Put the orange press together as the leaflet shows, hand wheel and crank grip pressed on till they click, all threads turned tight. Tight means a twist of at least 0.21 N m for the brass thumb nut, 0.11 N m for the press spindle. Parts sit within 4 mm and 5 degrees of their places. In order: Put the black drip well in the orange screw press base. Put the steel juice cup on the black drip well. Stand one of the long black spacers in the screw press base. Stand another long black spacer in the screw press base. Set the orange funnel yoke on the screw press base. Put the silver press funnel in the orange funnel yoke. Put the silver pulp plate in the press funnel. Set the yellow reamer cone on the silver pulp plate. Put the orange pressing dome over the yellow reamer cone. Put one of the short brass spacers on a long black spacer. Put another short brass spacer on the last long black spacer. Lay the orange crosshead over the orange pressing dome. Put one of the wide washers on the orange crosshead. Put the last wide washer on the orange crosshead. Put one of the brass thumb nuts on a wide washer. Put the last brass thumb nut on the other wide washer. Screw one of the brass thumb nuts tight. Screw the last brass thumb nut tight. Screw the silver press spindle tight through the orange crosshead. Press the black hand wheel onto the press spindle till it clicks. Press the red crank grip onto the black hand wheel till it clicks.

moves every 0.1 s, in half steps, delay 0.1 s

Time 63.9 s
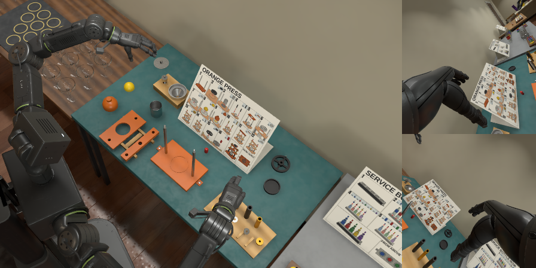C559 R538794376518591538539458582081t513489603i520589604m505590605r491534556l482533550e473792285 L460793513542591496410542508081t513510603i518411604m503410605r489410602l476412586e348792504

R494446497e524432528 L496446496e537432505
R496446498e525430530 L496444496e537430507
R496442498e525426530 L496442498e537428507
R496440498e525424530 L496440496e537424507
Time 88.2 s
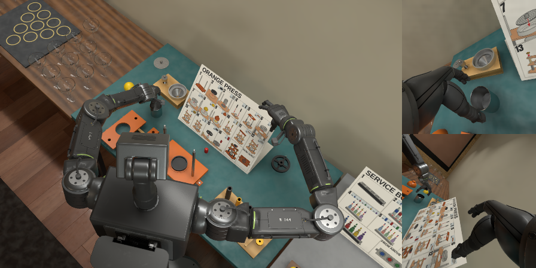C559 R577811459483591538463459583081t513493604i520586605m505586605r491533555l482532550e602785349 L467880523500600499478499402076t513505604i520417606m505416605r491467555l482467550e418801447

hold
hold
hold
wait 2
L497514494t500498500i500502500
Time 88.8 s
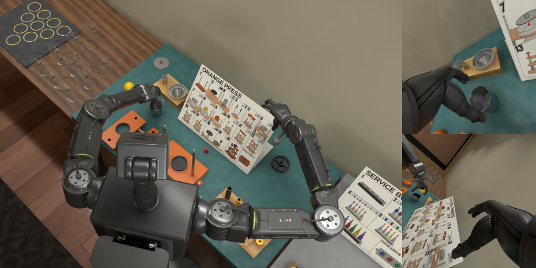C559 R578810459484591539465458584081t513493604i520586605m505586605r491533555l482532550e602785348 L467880524500600499478499402076t513505604i520417606m505416605r491467555l482467550e418801447

L499528492t500484501i500506501m500507500r500500499
L499542492t500497500i500501500m500502500r500499500
L499548490t500490500i500504500m500505500
L497546490t500505499i500500499m501500500r500500501
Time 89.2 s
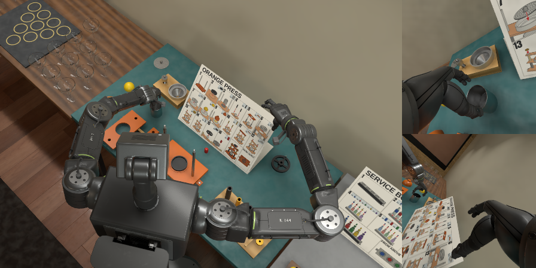C559 R578810459484591539465458584081t513493604i520586605m505586605r491533555l482532550e602785348 L468884524500600499478499402064t513497605i520420606m505420605r491466555l482467550e420804446

L499542490m500501500
L497528490t500506500m500499500
L497516490
hold
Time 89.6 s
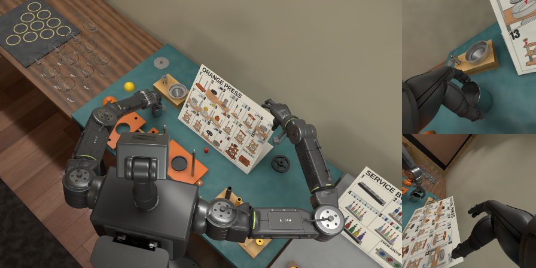C559 R578810459484591539465458584081t513493604i520586605m505586605r491533555l482532550e602785348 L468890524500600499478499402068t513501604i520421605m505421605r492466556l482467550e424809444

hold
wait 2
Lt500496500i500506500m500505500
hold
Lt500496500i500506500m500505500
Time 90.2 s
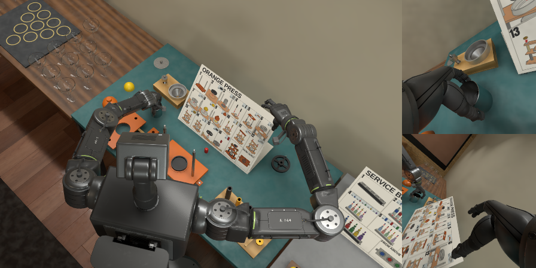C559 R578810459484591539465458584081t513493604i520586605m505586605r491533555l482532550e602785348 L468891524500600499478499402067t513501605i520422605m505421605r492466556l482467550e425810444

Lt500496500i500506500m500505500
Lt500496500i500506500m500505500
Li500505500m500505500
Lt500501500i500505500m500505500
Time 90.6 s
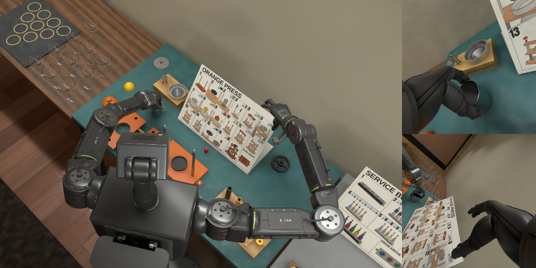C559 R578810459484591539465458584081t513493604i520586605m505586605r491533555l482532550e602785348 L468891524500600499478499402054t513496605i520430605m505428605r492466556l482467550e425810444

Lt499500500i500501500m500501500
Lt500492500i500503500m500502499r500500499
Lt501483499i500505500m500504499r500500497l500500498
Lt501479498i499508499m500507498l501500498
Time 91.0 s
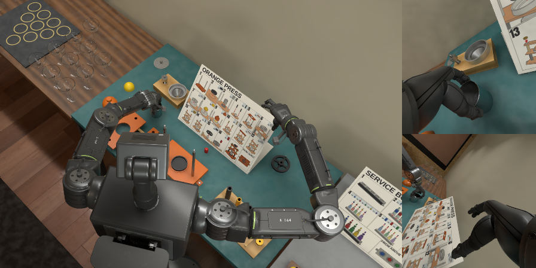C559 R578810459484591539465458584081t513493604i520586605m505586605r491533555l482532550e602785348 L468891524500600499478499402052t512496605i520432605m505431605r492466556l482467550e425810444

Lt501482498i499509499m500508498
Lt501481498i499511499m500510498r500500498l501499498
Lr500500498
Lr500500498l500500498
Lr500500498l500500498
hold
Lr500500498l500500498
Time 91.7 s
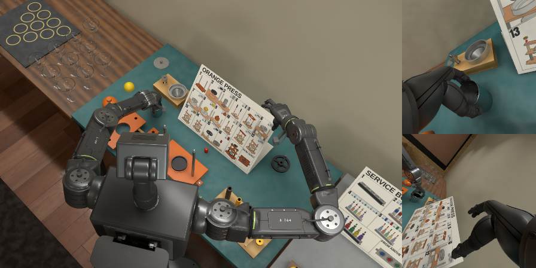C559 R578810459484591539465458584081t513493604i520586605m505586605r491533555l482532550e602785348 L468891524500600499478499402049t513493605i520432605m505431605r492467551l482466545e425810444

hold
hold
L495496490t502481498r500499499l500499499
L493494491
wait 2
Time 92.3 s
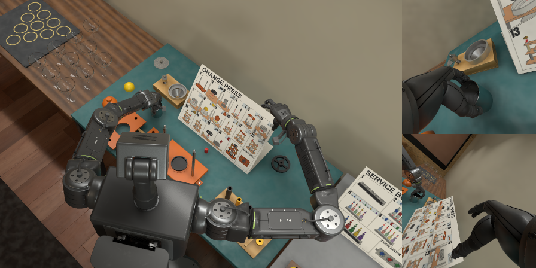C559 R578810459484591539465458584081t513493604i520586605m505586605r491533555l482532550e602785348 L468891524500600499478499402049t513493605i520432605m505431605r492466548l482466543e425810444

L493496491m500509499r500499499l500499499
hold
L495496490
hold
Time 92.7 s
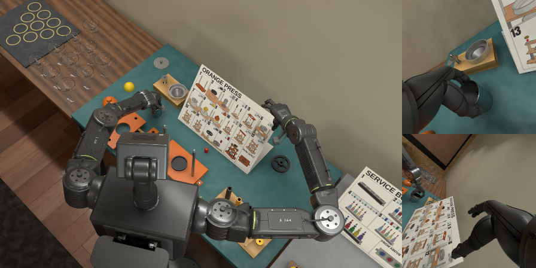C559 R578810459484591539465458584081t513493604i520586605m505586605r491533555l482532550e602785348 L467891524500600499478499402049t513493605i520432605m505431605r492465547l482465542e425810444

L497492490t501481498r499499499
L497476490
L499456490502502498500e497470512
L517436483502506498500
L540420472502510500500
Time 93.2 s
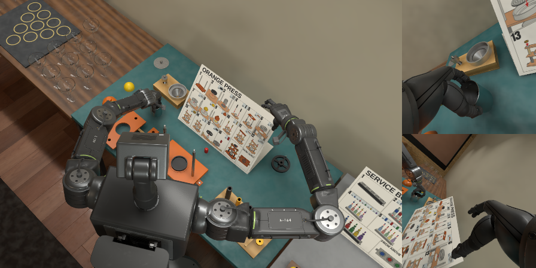C559 R578810459484591539465458584081t513493604i520586605m505586605r491533555l482532550e602785348 L468888524500600500478500402049t513493605i520432605m505431605r491464547l481465542e423808445

L569412460500516500500
L590410450500520500500
L601414437500524500500
L604422425498526500500e537452507
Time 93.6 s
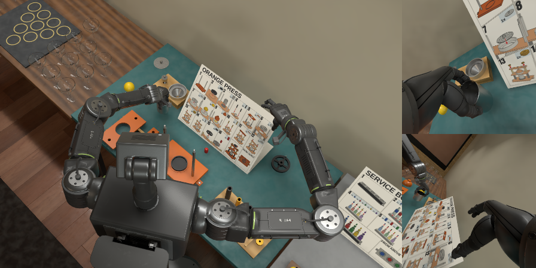C559 R578810459484591539465458584081t513493604i520586605m505586605r491533555l482532550e602785348 L478875519500600501470501405049t513493605i520432605m505431605r491464547l481465542e420798447

L599432409498526500500
L593444394498526500500
L582456379500526500500
L571466367498526500500e522474502
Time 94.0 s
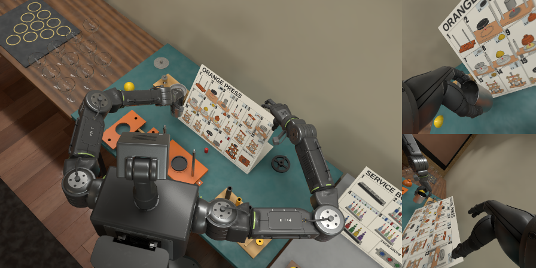C559 R578810459484591539465458584081t513493604i520586605m505586605r491533555l482532550e602785348 L494865506500600500458500409049t513493605i520432605m505431605r491464547l481465542e422790448

L556470359498528500500e512474501
L543472352498530500500e510476501
L529476347498532500500e502480502
L515478346498532500500e500484500
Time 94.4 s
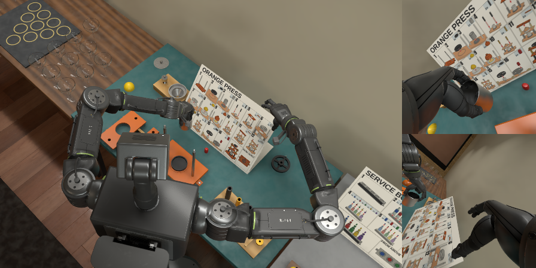C559 R578810459484591539465458584081t513493604i520586605m505586605r491533555l482532550e602785348 L503860486500600501445500416049t513493605i520432605m505431605r491464547l481465542e421785449

L503482345498534500500e496488500
L491492348498536500500e496494498
L477528373498540502500
L462568407498542502500
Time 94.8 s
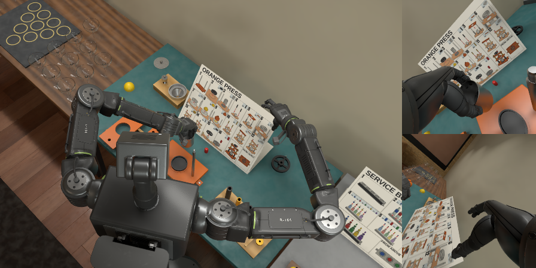C559 R578810459484591539465458584081t513493604i520586605m505586605r491533555l482532550e602784348 L504858463500600501431500427049t513493605i520432605m505431605r491464547l481465542e417782449

L455600446496540502500
L454616476496534500500e490566495
L463608491498524500500e504560496
L476590498
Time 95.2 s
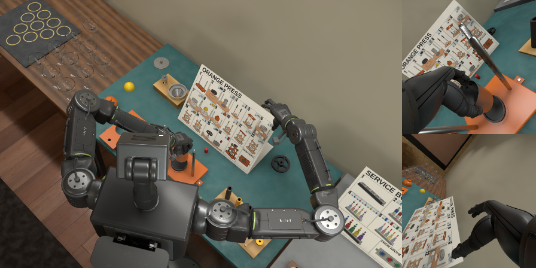C559 R578810459484591539465458584081t513493604i520586605m505586605r491533555l482532550e602785348 L499872455499600500418499442049t513493605i520432605m505431605r491464547l481465542e412789448

L486558497500508500500
hold
hold
hold
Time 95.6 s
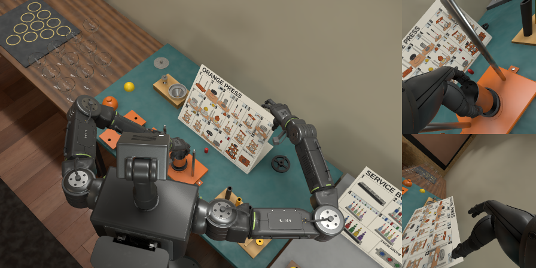C559 R578810459484591539465458584081t513493604i520586605m505586605r491533555l482532550e602785348 L497881455499600499415498447049t513493605i520432605m505431605r491464547l481465542e412796447

L496502498
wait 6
L496502496
hold
hold
hold
L498504496504500502500
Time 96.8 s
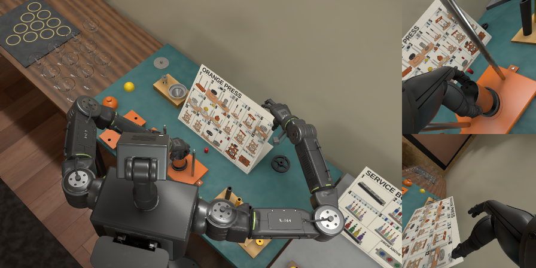C559 R578810459484591539465458584081t513493604i520586605m505586605r491533555l482532550e602785348 L496881455499600499415498447049t513493605i520432605m505431605r491464547l481465542e411796447

L497510494508500503500
L499514492510500503500
L497518492
L497520494
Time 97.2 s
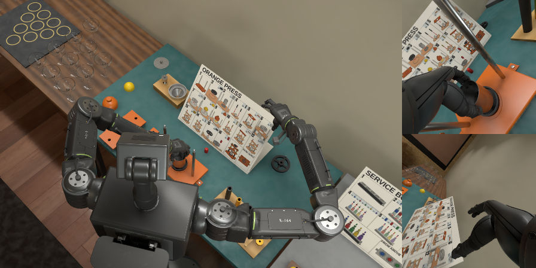C559 R578810459484591539465458584081t513493604i520586605m505586605r491533555l482532550e602785348 L497883455497600503415499447049t513493605i520432605m505431605r491464547l481465542e412798447

L496520496
L496514496502500500500
hold
hold
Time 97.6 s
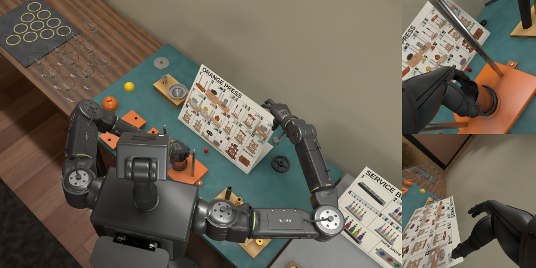C559 R578810459484591539465458584081t513493604i520586605m505586605r491533555l482532550e602785348 L496885454497600504416500446049t513493605i520432605m505431605r491464547l481465542e412800446

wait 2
Lt500490499i499506499m500505499
Lt500501500i500501500m500501500
Li500499500m500499500
Lt500501500i500498500m500498500
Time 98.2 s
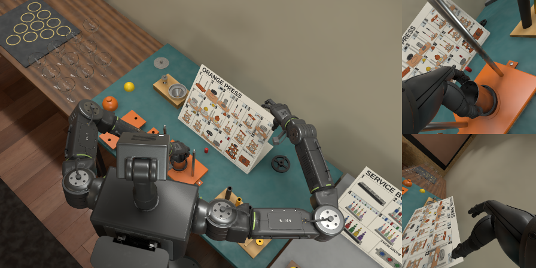C559 R578810459484591539465458584081t513493604i520586605m505586605r491533555l482532550e602785348 L496886454497600505415500447051t513495604i520432605m505431605r491464547l481465542e412801446

Lt500501500i500497500m500497500
L498500498t500502500i500497500m500497500
Lt500506500i500491500m500492500r500501503l500501503
Lt500505500l500501502
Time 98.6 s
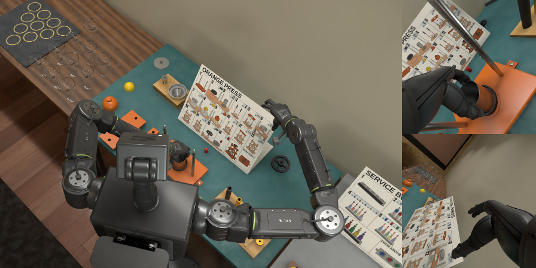C559 R578810459484591539465458584081t513493604i520586605m505586605r491533555l482532550e602785348 L496885454497600505416500447056t513497604i520429605m506428606r491464547l481465542e412801446

Lt500502500r500502506l501502505
Lr500500504l501502503
Lr500500502l501501504
Ri499500500m499494500 Lr500500502l500500503
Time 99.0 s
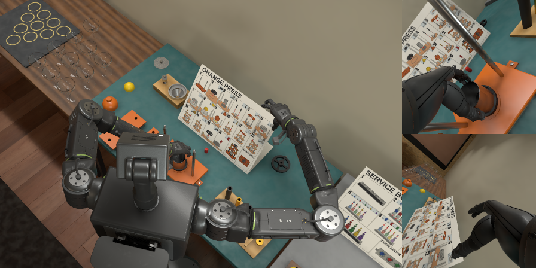C559 R578810459484591539465458584081t513493604i520586605m505586605r491533555l482532550e602785348 L497885454497600505415500447067t513501604i520421605m506422605r491466552l482467547e412801446

Rt500499500i497501500m499479495 Ll500500501
Rt500498500i495502499m499459479 Lr500500502l500500501
Rt500497499i494502499m500459462
Lr500500501
